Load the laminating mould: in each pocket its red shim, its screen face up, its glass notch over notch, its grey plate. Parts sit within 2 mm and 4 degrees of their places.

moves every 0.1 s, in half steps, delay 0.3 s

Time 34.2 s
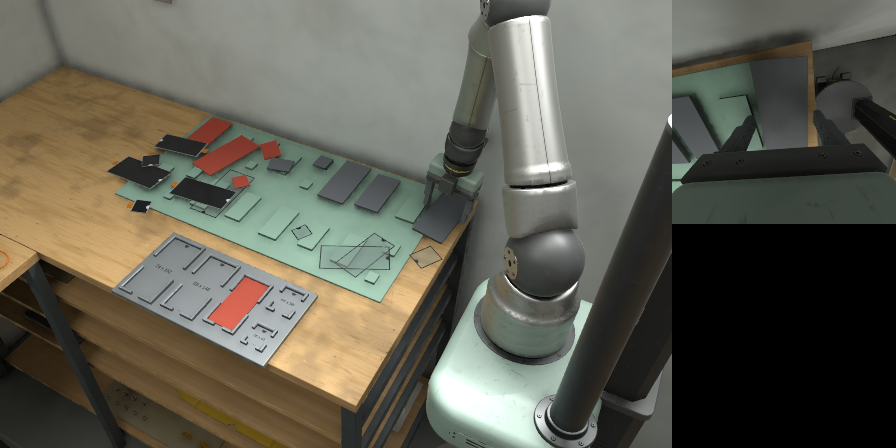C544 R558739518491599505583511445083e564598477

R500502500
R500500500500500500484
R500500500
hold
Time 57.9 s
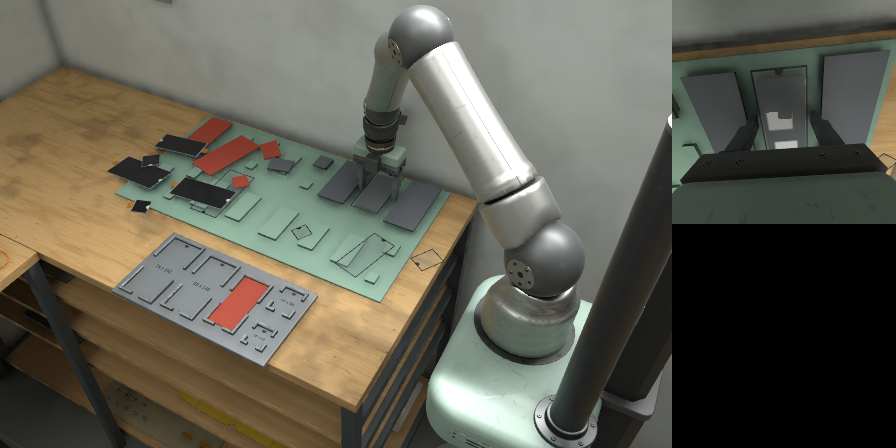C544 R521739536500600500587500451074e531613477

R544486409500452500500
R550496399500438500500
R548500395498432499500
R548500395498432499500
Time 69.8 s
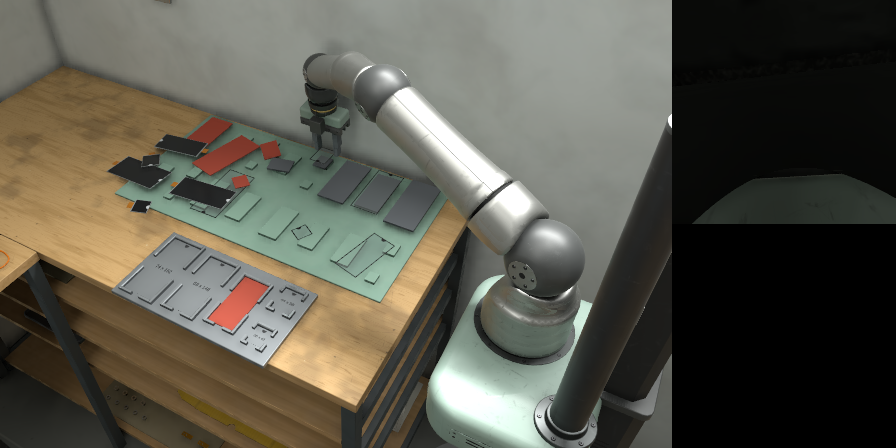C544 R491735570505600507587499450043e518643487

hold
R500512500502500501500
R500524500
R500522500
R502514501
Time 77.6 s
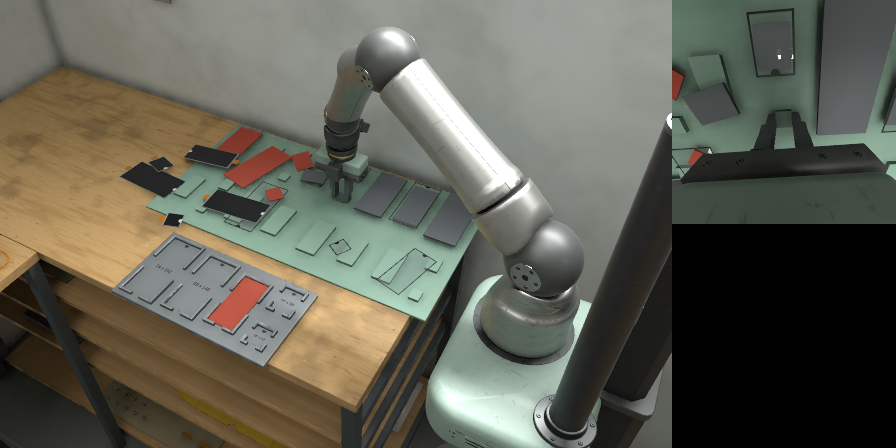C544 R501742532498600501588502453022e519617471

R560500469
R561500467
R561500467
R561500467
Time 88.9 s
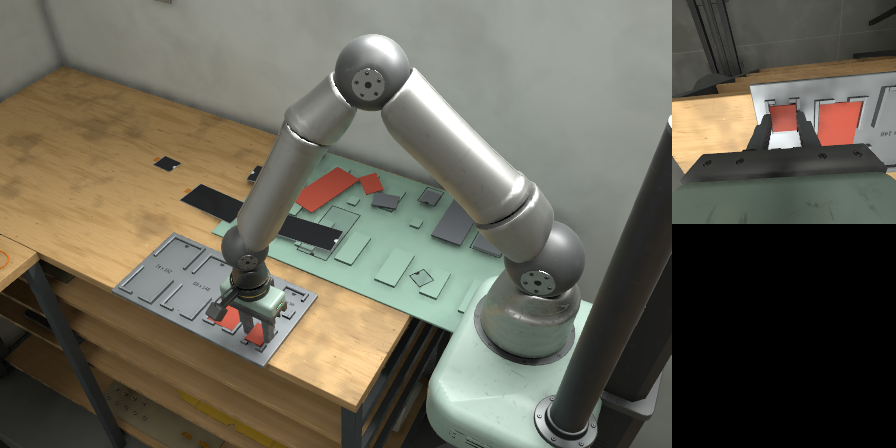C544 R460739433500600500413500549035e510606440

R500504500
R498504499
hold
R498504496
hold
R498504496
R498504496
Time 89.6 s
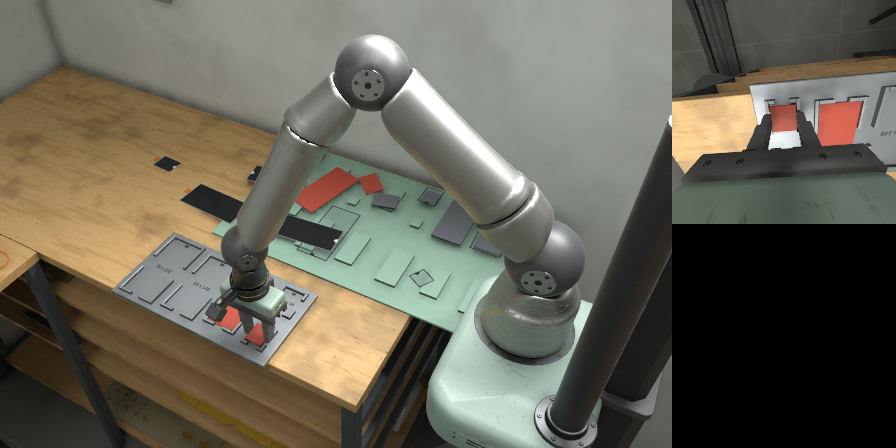C544 R460739433500600501413500549035e510606439

R498504496
hold
hold
R498506499
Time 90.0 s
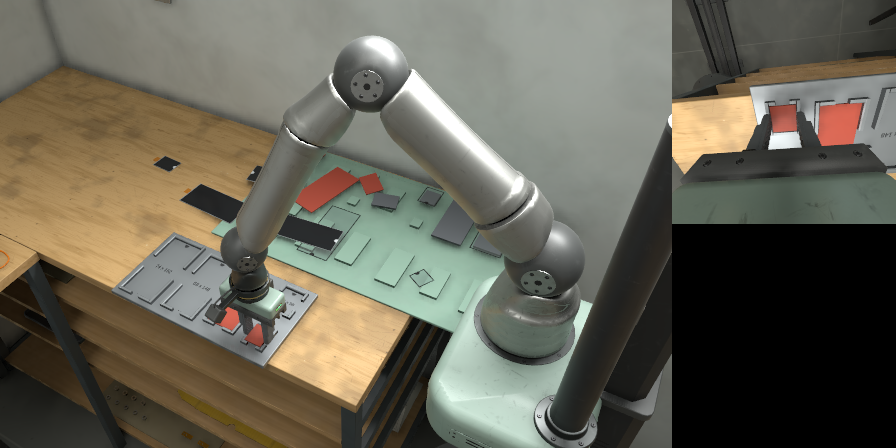C544 R460740432500600501413500549035e510606439

R500510500
R500510500500500500505
hold
hold
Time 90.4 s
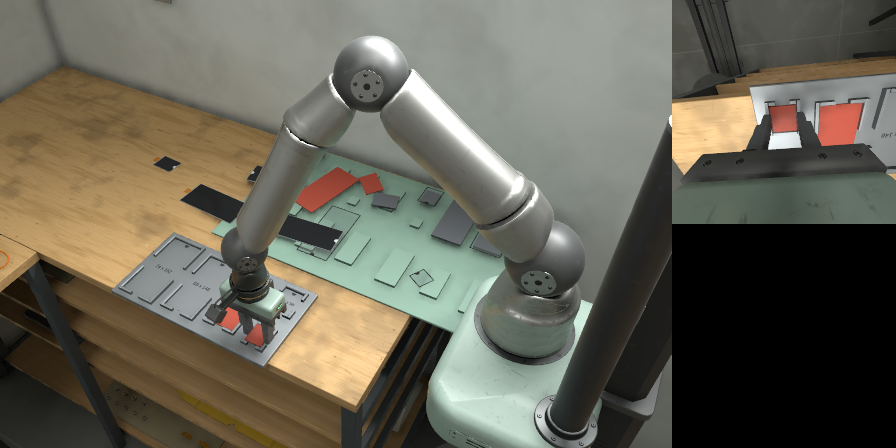C544 R460740433500600500413500549036e510606439

hold
hold
R498502499497500500510
R498502499497500500507
hold
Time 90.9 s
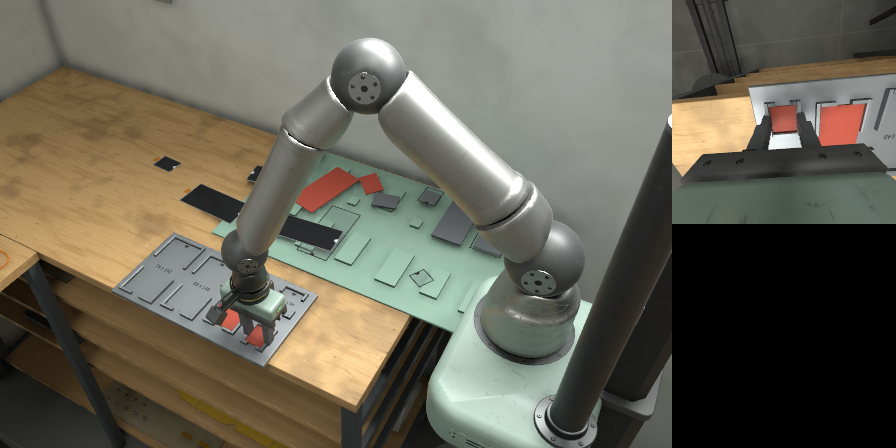C544 R460741433500600501413500549035e509607439

R500500500
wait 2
R502484501
R505468509
R518460535502510501500
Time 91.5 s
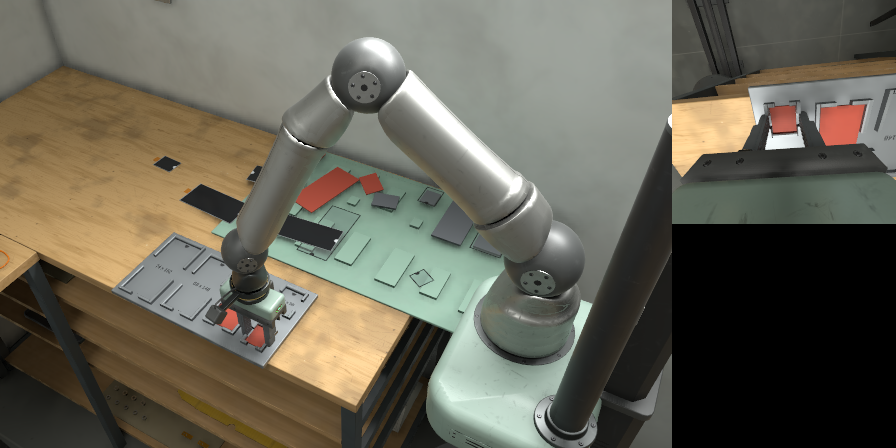C544 R460741433500600499413500549042e509607440

R530462561502524501503
R542476584500544503500
R549492600499560504500
R551500604501566506500
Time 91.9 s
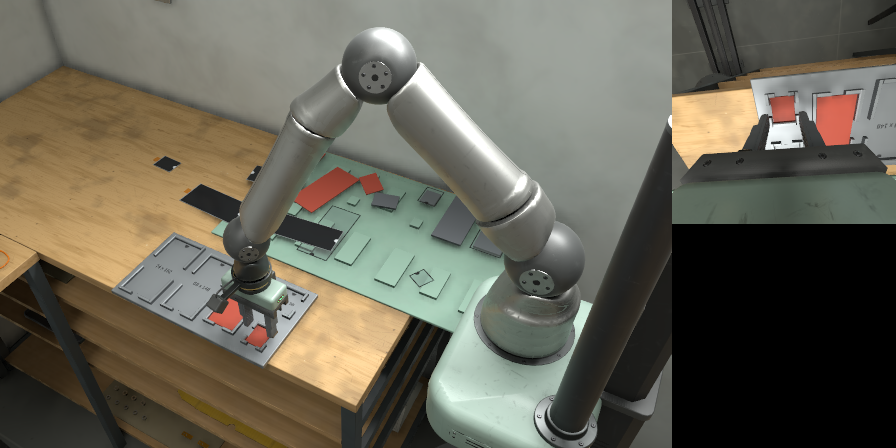C544 R462735436500600500414500552042e514603441

R551500604501568506504
R551500604502568504500
R553500606502568504500
R553500606505566504500
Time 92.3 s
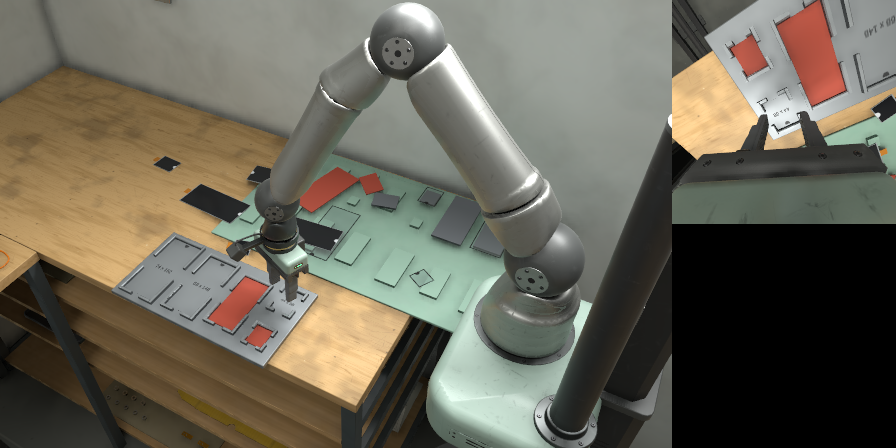C544 R472732457496600501443497582045e523598447

R553500606505566504503
R553500606505568504500
R553500606506566502500
R553500606506566502500
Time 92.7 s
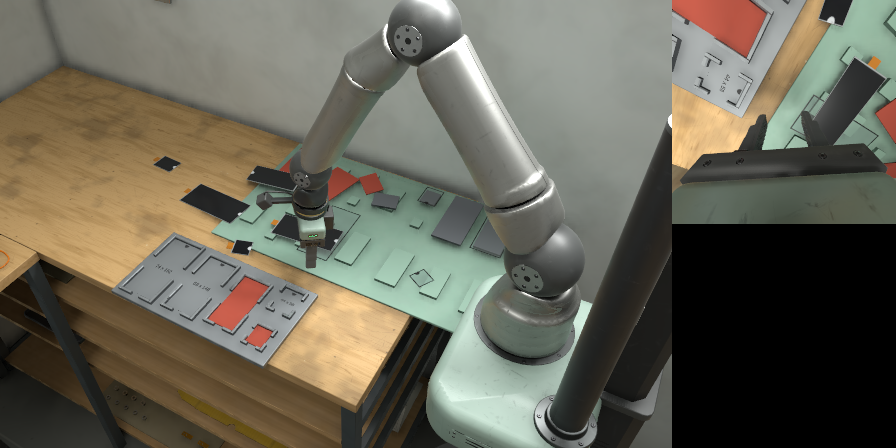C544 R485732483494600506499494600052e530597455

R554500604504566501500
R554498607506568499500
R554500607506568499500
R555500603506566499500
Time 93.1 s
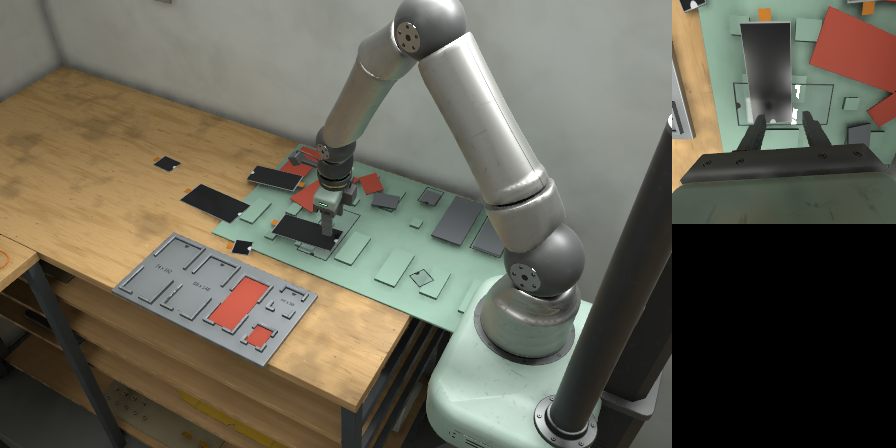C544 R496732504496599511543492590052e531599459

R554500599506562499500
R540500580506550499500
R531500557504536498500
R520498535504522498500
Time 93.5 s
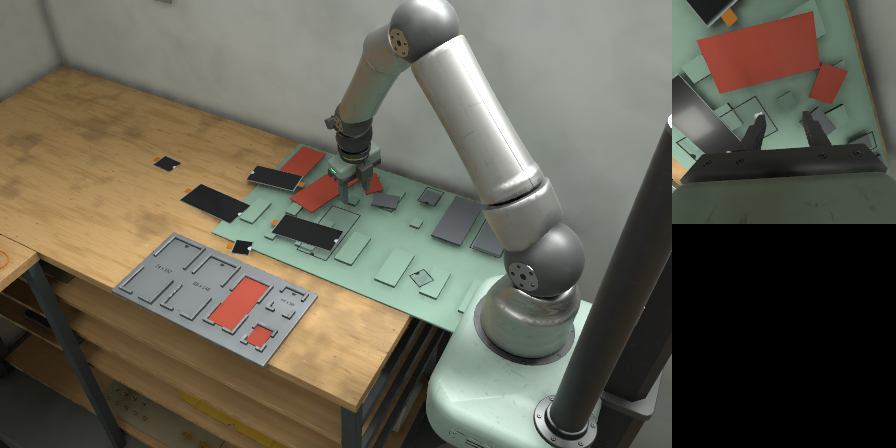C544 R510732531504599515586489550052e529606468

R509498518503512500500
R502500507
hold
R500500500500500500500
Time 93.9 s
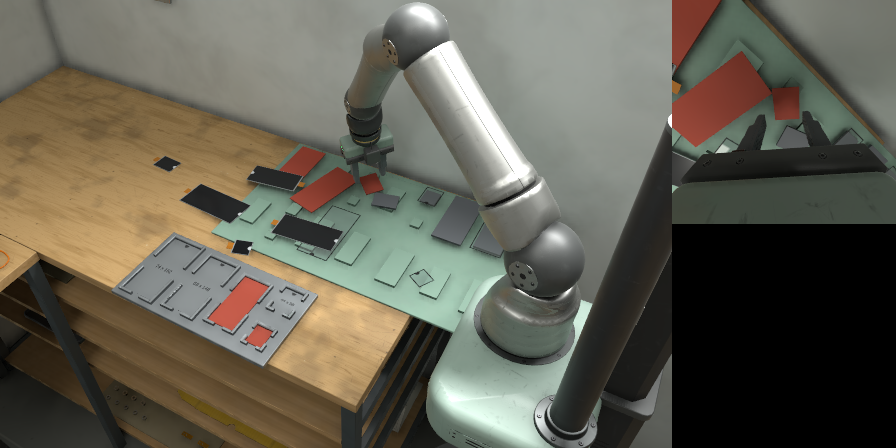C544 R516732542509598516595487527052e528609471

hold
R500500500
hold
R500504500
R503518503
R505534507
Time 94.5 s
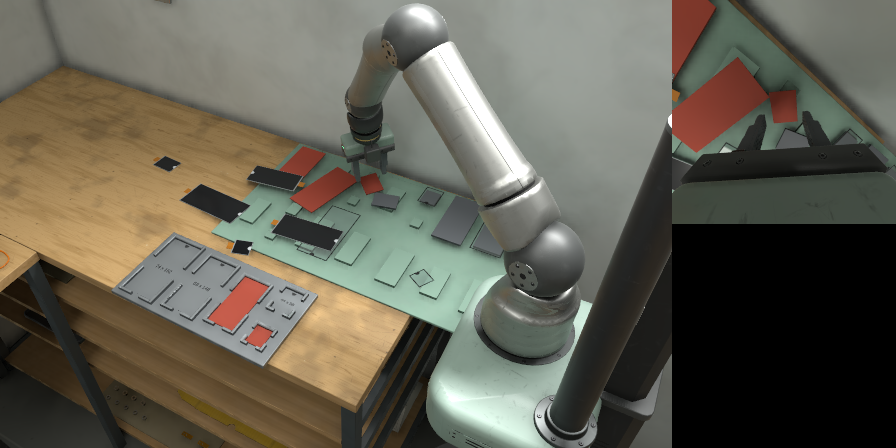C544 R516732542509598516596487526052e528610471

R502536507
R502528504
R502518504500498500500
R502512501
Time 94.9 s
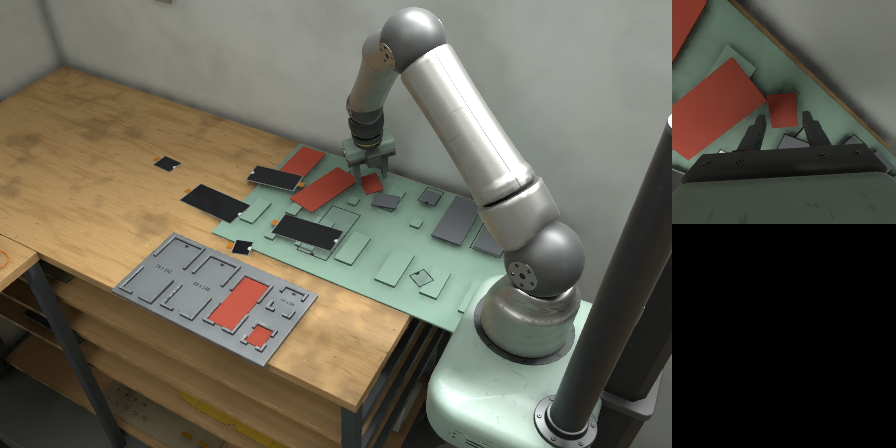C544 R517737543509598516596487526052e527612473

R500506500
hold
R502500501500500500488
hold
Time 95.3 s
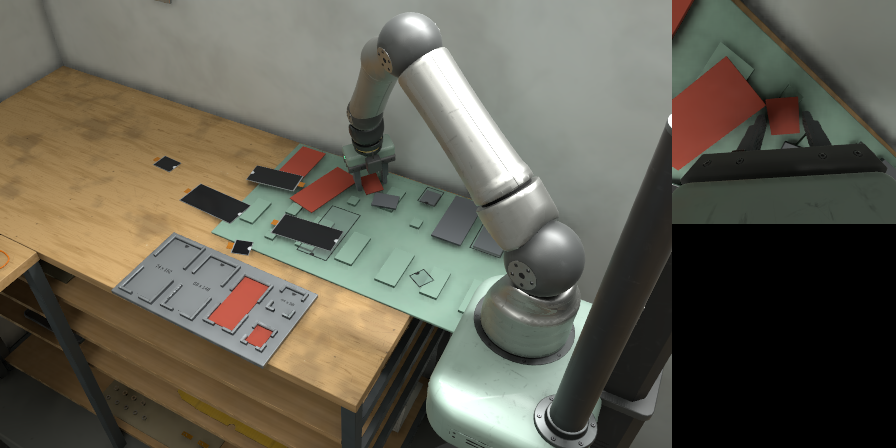C544 R517741544509598516596487527052e526615476

hold
hold
hold
R500500500500500500495
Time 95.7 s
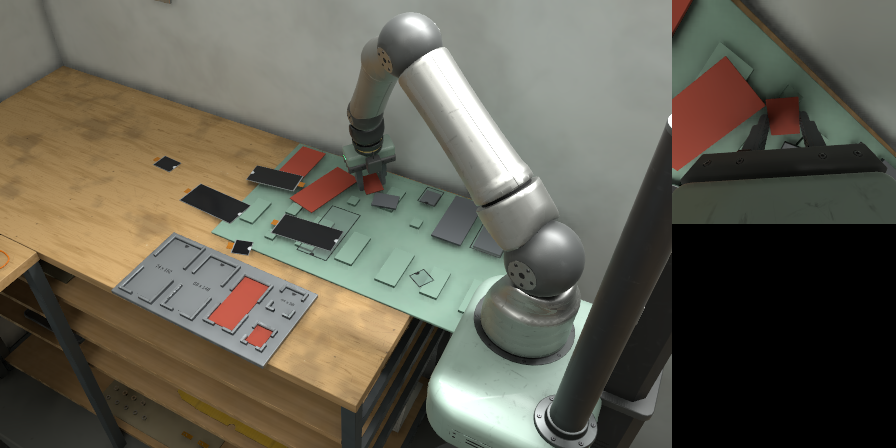C544 R517741544509598516596487527043e527615476

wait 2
R497484495
R493468486500502500500
R480462458498506499500
R465466429497512500500
R454480408496522502500e469472433
R450494397495528503500e465480432
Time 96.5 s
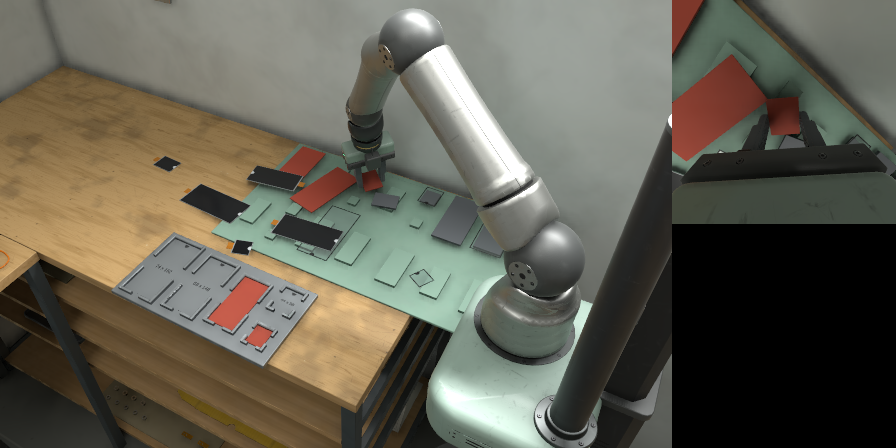C544 R516736541509598516596487525043e527613474

R445500390493530505500
R447500389493530505500
R447500391495528506500
R444502392495528506500
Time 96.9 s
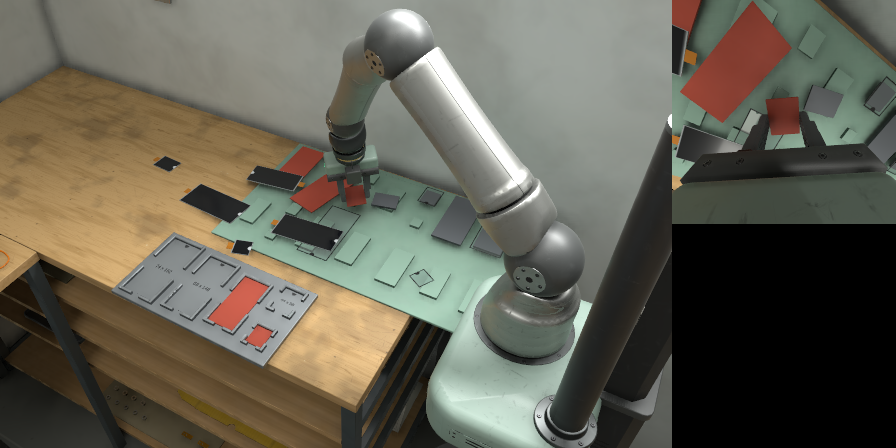C544 R505732520509599511599490509043e521606460

R444500392495530506500
R445500390495530506500
R447500391496530505500
R446500393496528505500
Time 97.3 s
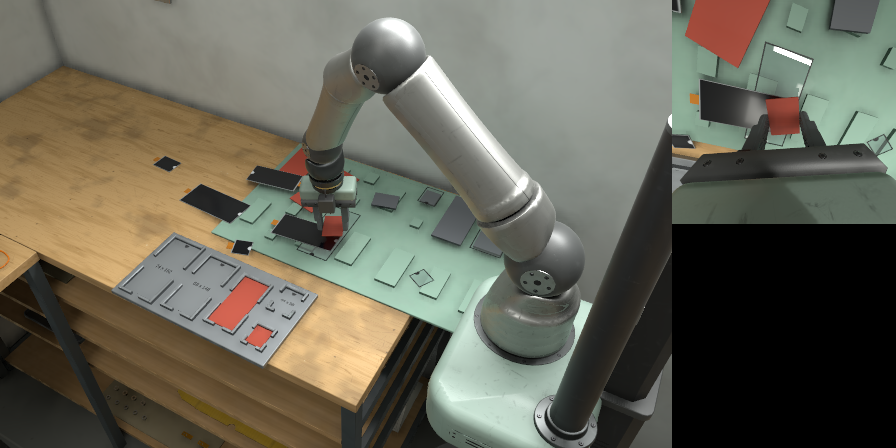C544 R493732496507600506599494486043e516603445

R446500393496528507500
R447502397496528507500
R458508416496520505500
R470514442497512503500
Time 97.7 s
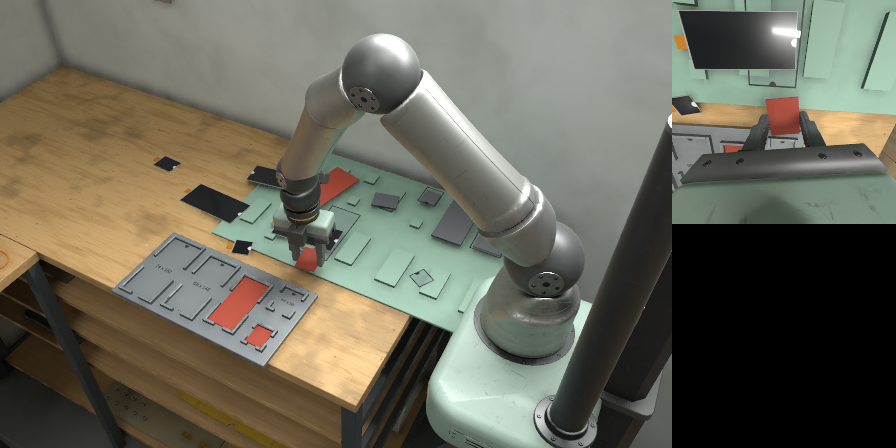C544 R479732468502600502592498461043e513600427

R483512468
R491508485500502500500
R497506495
hold
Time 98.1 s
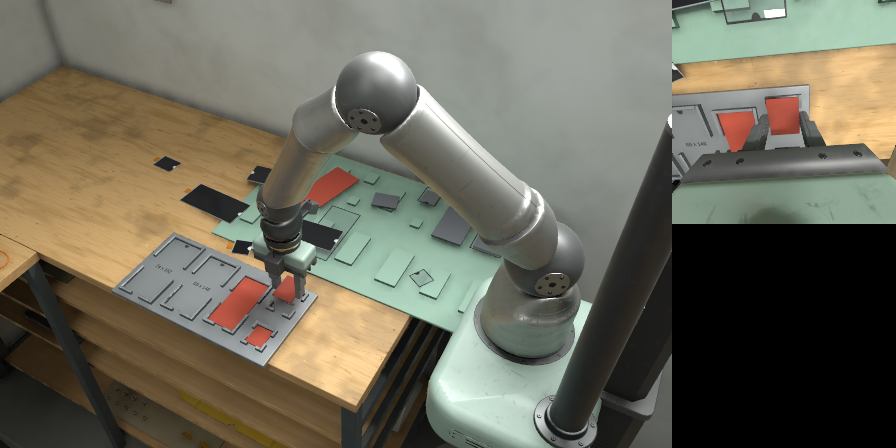C544 R473735455500600500588500452043e511601420

hold
hold
hold
R500512500502500501500
R500522500
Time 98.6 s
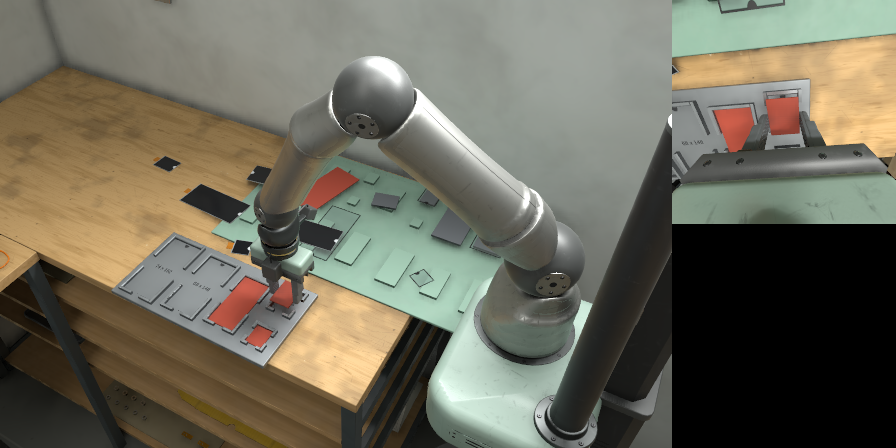C544 R472735453500600500587500451043e510602419

R500522500
R500516500
R500512500
R500510500
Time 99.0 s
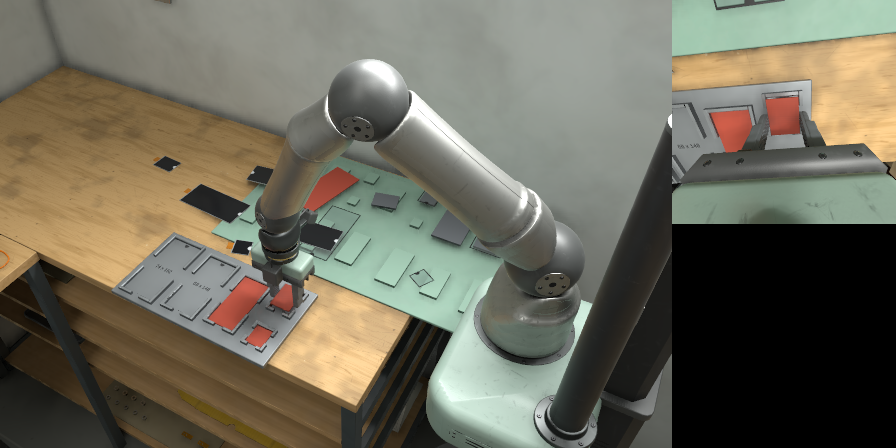C544 R472739453500600501587501451043e509604419

R502508501500500500500
R502502501501500498510
R502500501501500498507
R500500500
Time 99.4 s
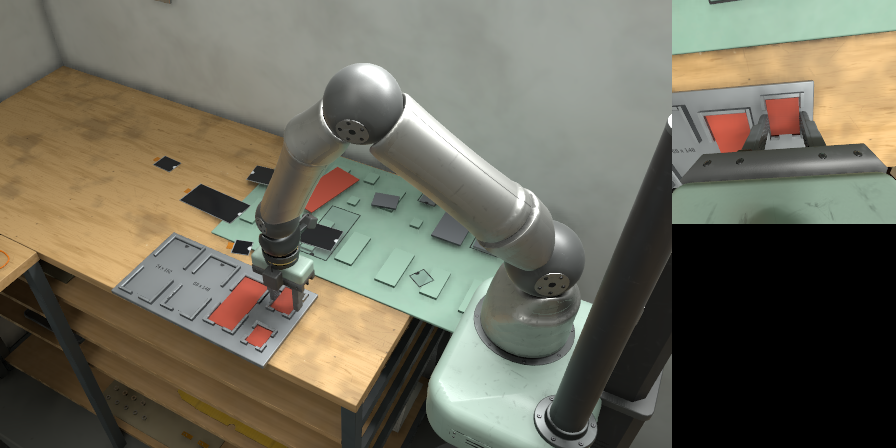C544 R472741453500600501587501451043e507605420

hold
hold
hold
R500486503
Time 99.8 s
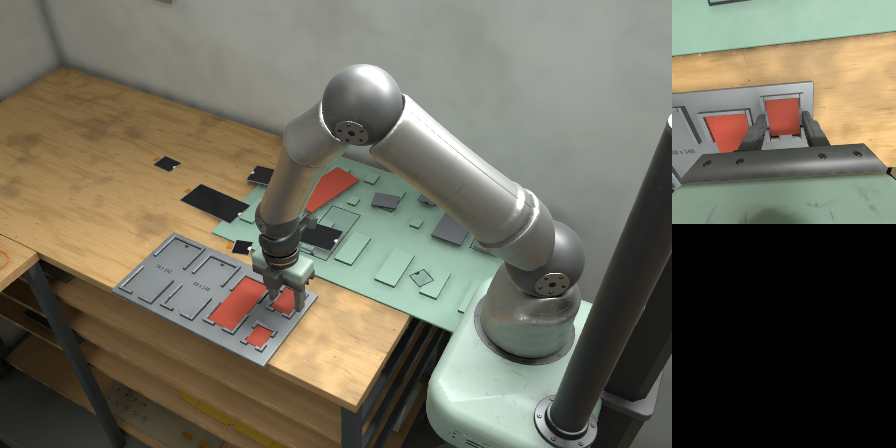C544 R472741453500600501587500451050e507606420

R498470512500498500500
R495464540500488500500
R489466574500474500506
R485478599500458500500
R485492609500444500510
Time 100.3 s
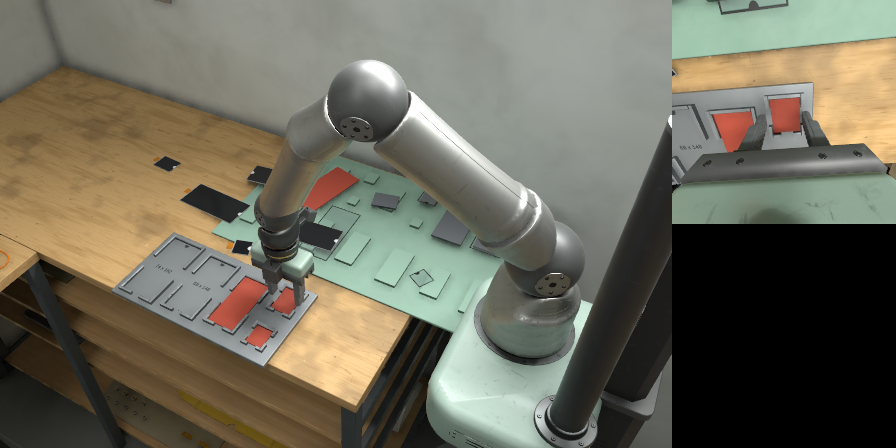C544 R471736457500600501589500455050e509603421

R484498614500438500500
R483498615499438502504
R483496615499438502500
R484496617500438500503
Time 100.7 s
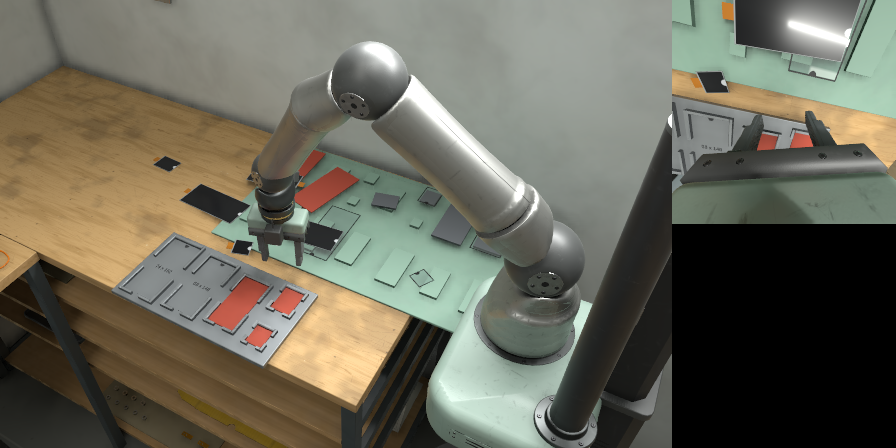C544 R468733478500600501599500487060e509605433

R484498617500438500500
R483498615500438500500
R483496615500436500500
R483496615500436500500
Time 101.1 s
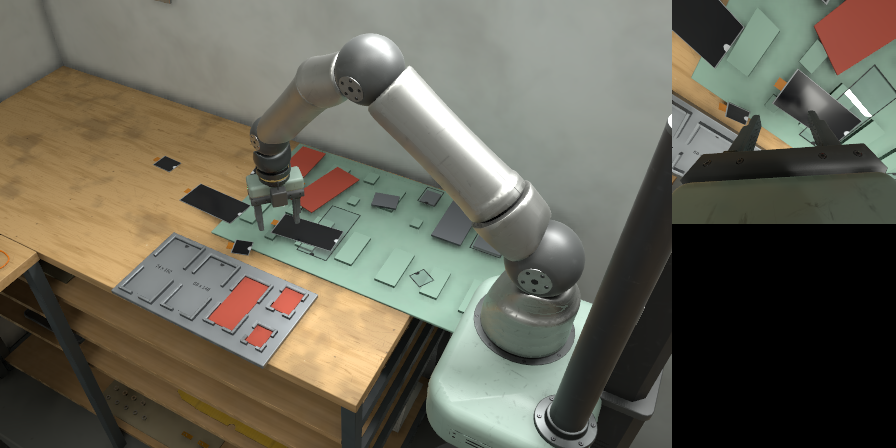C544 R464732507500600500592500540067e511614457

R484498614500438500500
R485498609502442501503
R489498589502452501500
R491498565502464501500
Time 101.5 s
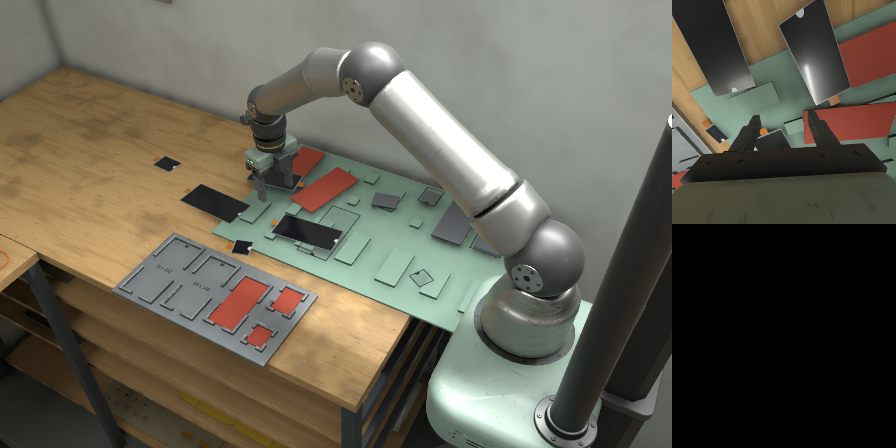C544 R461731530500600499567500575067e512624470

R491498539502478501500
R495498522500490500500
R496498507500496500500
R499500502
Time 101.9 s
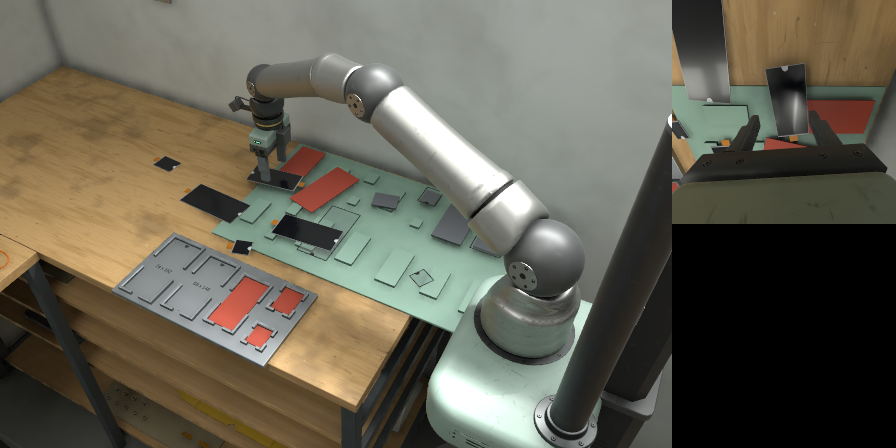C544 R459731548500600500537500593070e514642483

hold
R500500500
hold
hold
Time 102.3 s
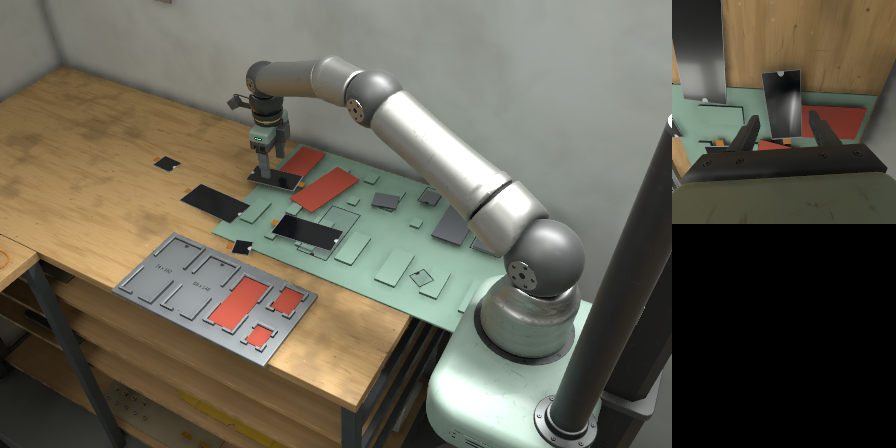C544 R459731549500600500535500594070e514644484

R500520500500502500500
R499536502
R499538502500502500500
R499528502
R500520500
R500512500
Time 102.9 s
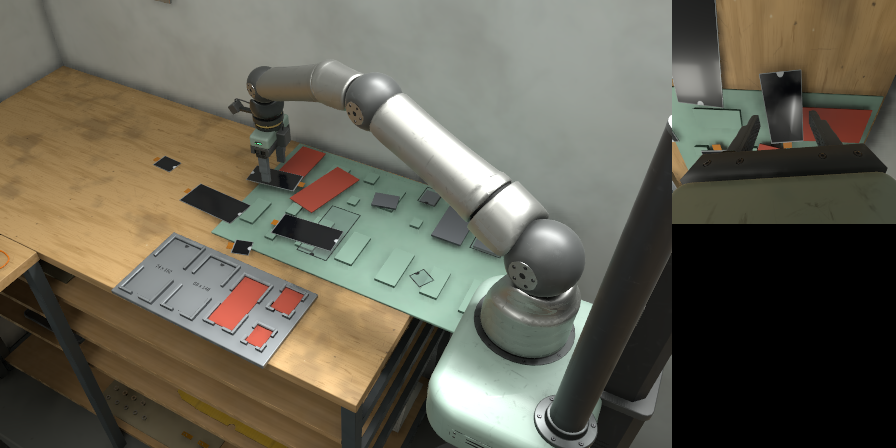C544 R459735550500600500536500593070e514646485

R500506500
hold
hold
R500502500500500500486
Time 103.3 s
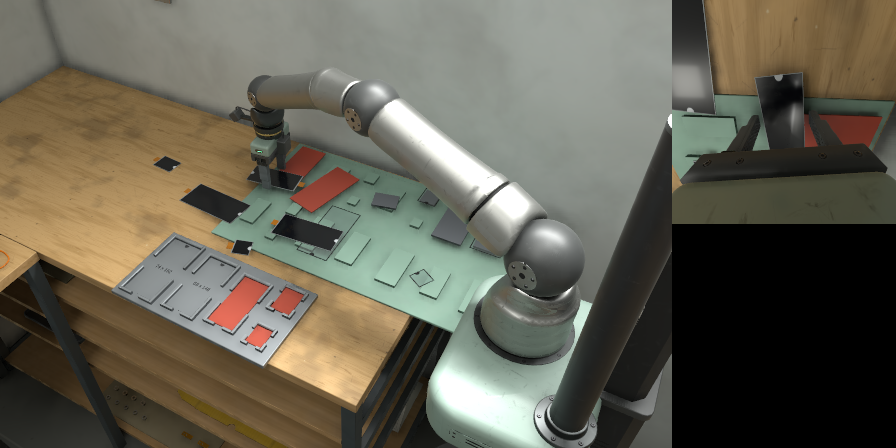C544 R459740550500600500537500593070e513649485

hold
hold
hold
hold
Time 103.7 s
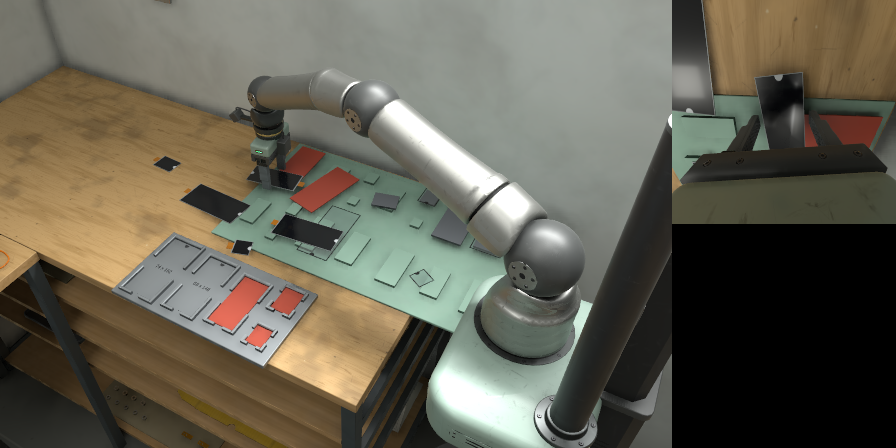C544 R459740550500600500537500593059e513649485

R500500500500500500496
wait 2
R500486497
R499472489500502500500
R496468455500514500500
R491476420500530500500
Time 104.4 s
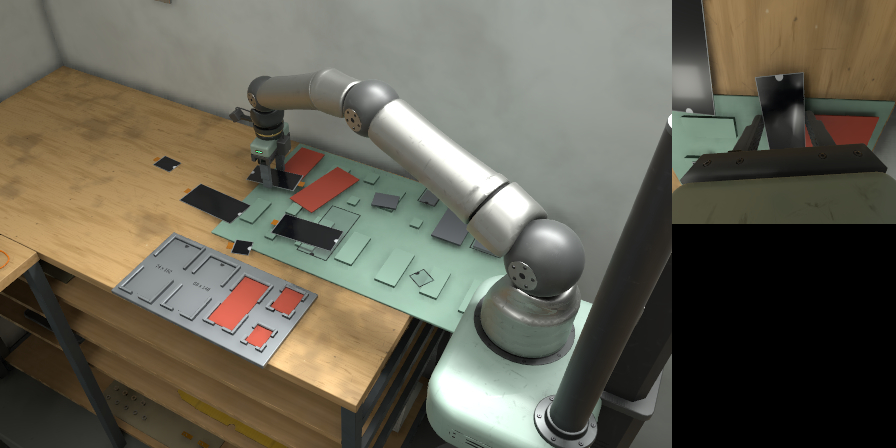C544 R459739550501600500537500593059e513649485

R489486397500546500500e479418431
R489496387500558500500
R489498385500562500500
R489498385498564499500
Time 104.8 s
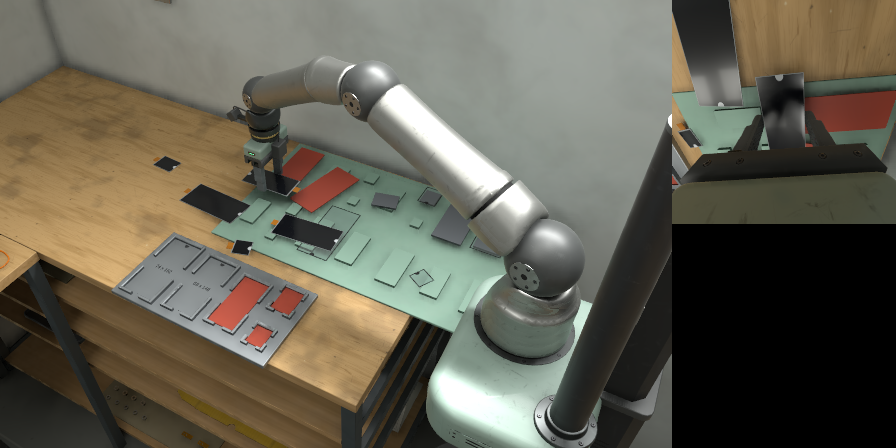C544 R457734537500600500552500586059e512637479

R489500385498564499500
R487500383500564500500
R487500383500564500500
R489500385498564499500
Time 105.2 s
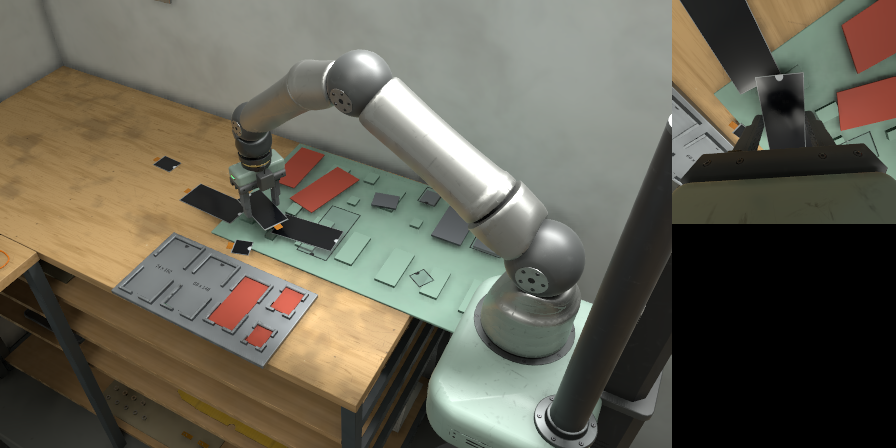C544 R455733511500600500586500551059e507623462

R487500383498564499500
R487500383500564500500
R488500386500562500500
R488500392500560500500
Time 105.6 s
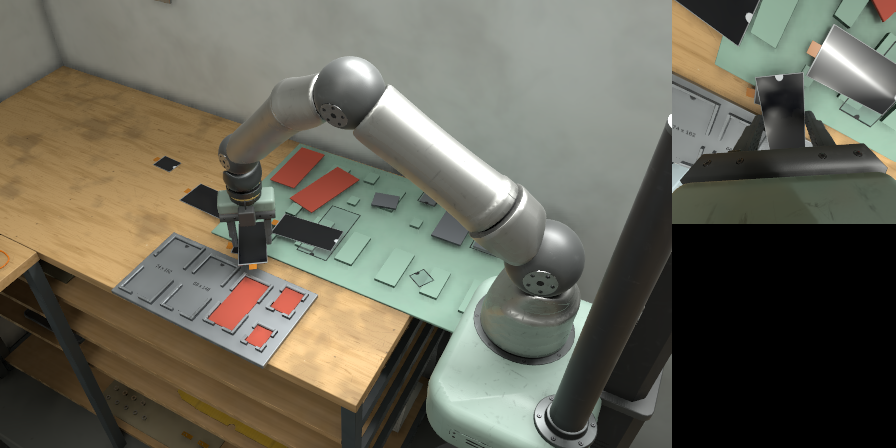C544 R452733485500600500600500504059e503615443

R492504413500546500500
R494508438498528499500
R495508465498514499500
R497506482
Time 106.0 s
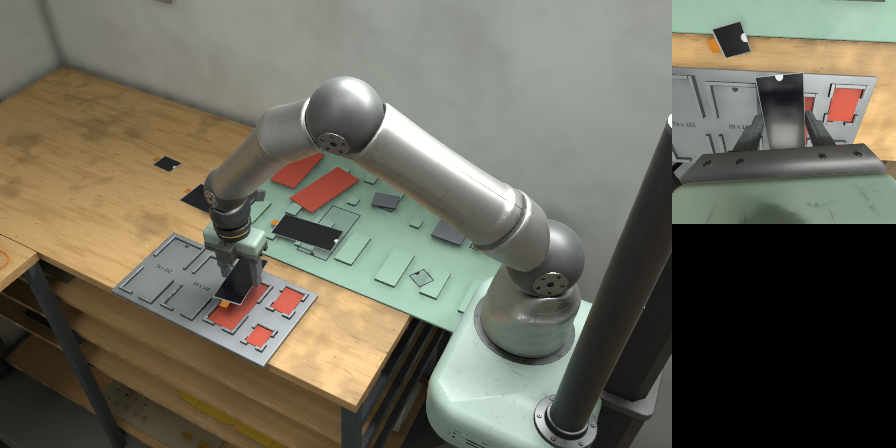C544 R449734460500600500591500459059e501612424

R499504494
R500502500
hold
hold
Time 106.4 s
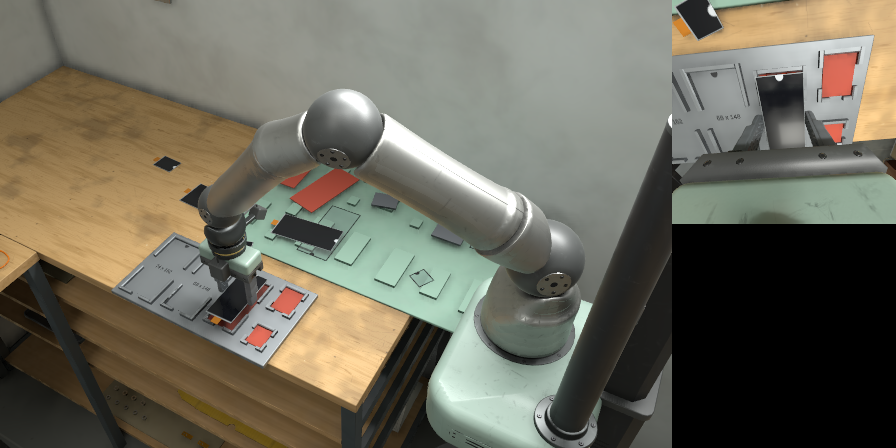C544 R448735453500600500587499451059e501612417

R500500500
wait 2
R500514500502500501500
R499526502
R500524500
R500516500
hold
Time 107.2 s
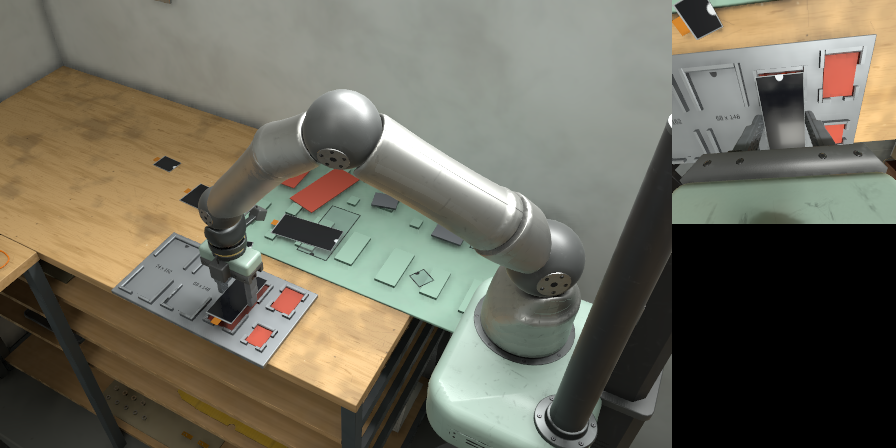C544 R448737453500600500587500451059e500613417

R500504500500500500510
R500502500500500500507
R500500500
hold
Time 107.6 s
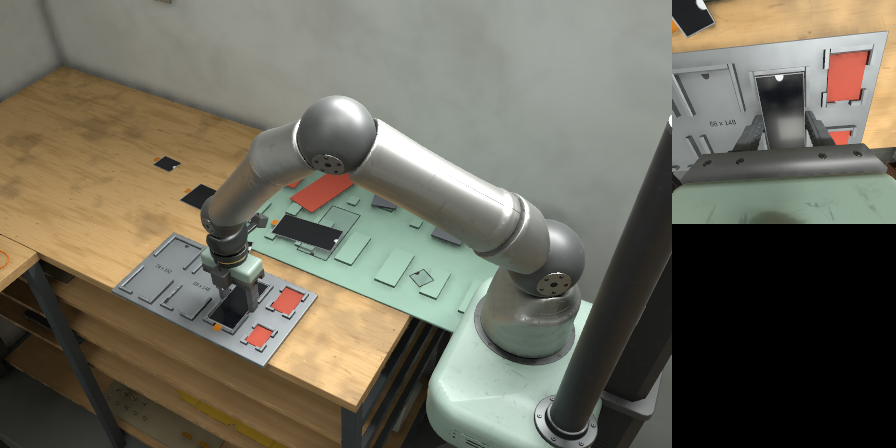C544 R448740453500600500587500451059e499615418

hold
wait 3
R500486503
R503470513
R510466542
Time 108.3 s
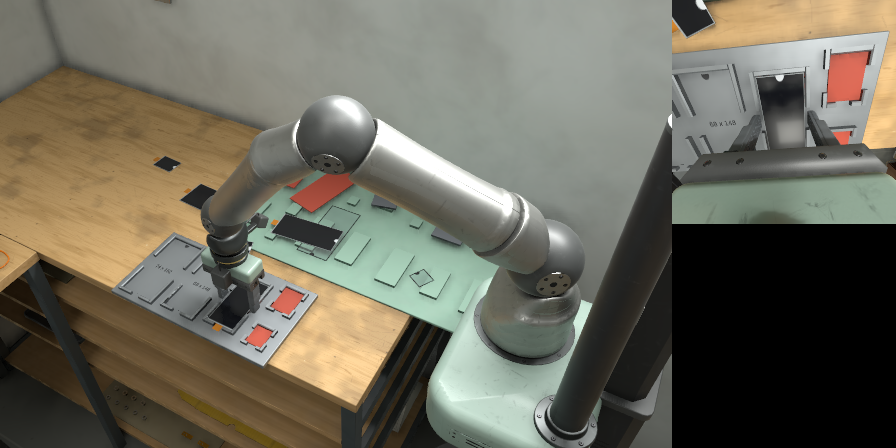C544 R448740453500600500587500451066e499615418

R517472576500500500503
R521484600
R525494611
R527498615
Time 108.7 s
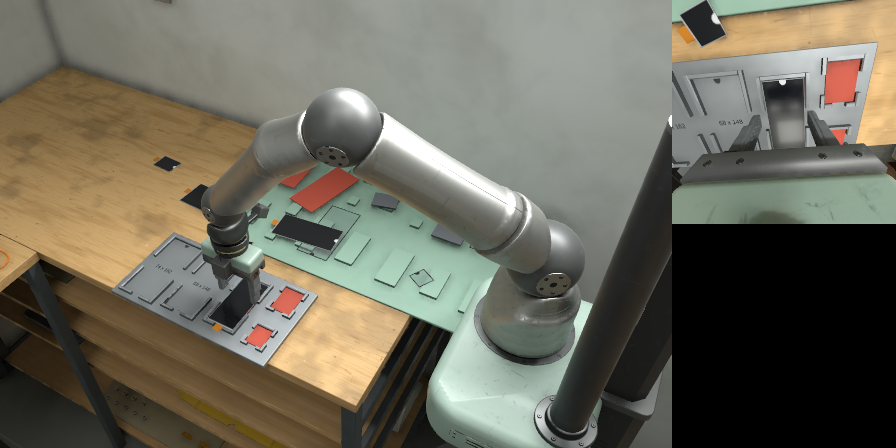C544 R449735458500600500587500451066e501612419

R527498615500500500504
R527498615
R525498614
R525498614
